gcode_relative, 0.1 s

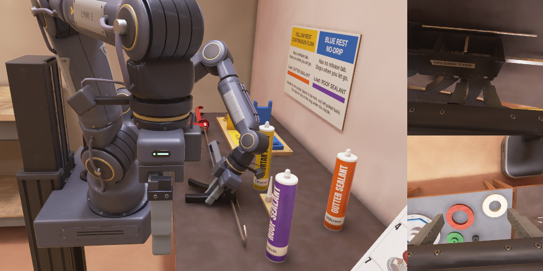R 182 -568 316, 0 0 -100, 0 100 0, 110. L 316 -56 20, -53 8 -84, 1 -99 -10, 24. Base. Camera 189 -927 559, 11 93 -36, 99 -10 4

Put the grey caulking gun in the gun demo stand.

T2 G91 G1 X0.0 Y-0.1 Z3.7 A0.0 B0.0 C0.0 S0.4
